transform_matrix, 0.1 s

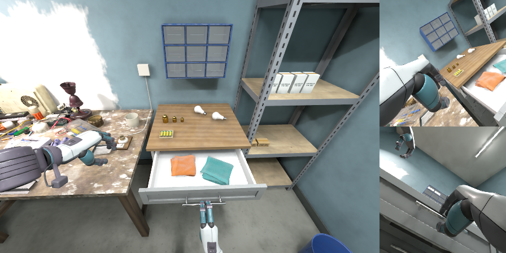R 520 -65 714, 99 4 -14, 14 2 99, 28, tips 22 35 153, 30 82 154, 6 84 154. L 604 321 982, 40 -12 -91, -87 26 -41, 36, tips 22 -30 153, 30 -86 154, 6 -87 154. Base. Head 0 37. Camera 224 0 1403, 80 0 -60, 0 -100 0
right matrix: -0.045 0.139 0.989 0.520 0.999 0.016 0.043 -0.065 -0.010 0.990 -0.140 0.714; gripper: 0.028; thumb: 0.022 0.035 0.153; index: 0.030 0.082 0.154; middle: 0.006 0.084 0.154
left matrix: -0.289 -0.872 0.396 0.604 -0.957 0.264 -0.116 0.321 -0.003 -0.413 -0.911 0.982; gripper: 0.036; thumb: 0.022 -0.030 0.153; index: 0.030 -0.086 0.154; middle: 0.006 -0.087 0.154
base: 0.000 0.000 0.000
head: 0.000 0.648

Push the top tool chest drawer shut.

right matrix: -0.045 0.141 0.989 0.525 0.999 0.017 0.043 -0.065 -0.010 0.990 -0.142 0.714; gripper: 0.029; thumb: 0.021 0.032 0.153; index: 0.030 0.083 0.154; middle: 0.006 0.084 0.155
left matrix: -0.289 -0.872 0.396 0.604 -0.957 0.264 -0.117 0.322 -0.003 -0.413 -0.911 0.982; middle: 0.005 -0.087 0.154
